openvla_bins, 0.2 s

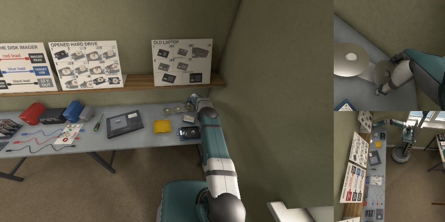R 216 -47 1113, 1 67 74, 5 -74 67, 91, tips 16 -6 124, 21 101 126, 4 100 125. Base. Head 4 46. Camera 822, 0 -69 -72

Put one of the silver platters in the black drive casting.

129 141 106 128 129 129 204 127 128 127 128 128 128 128 128 128 128 128 128 128 128
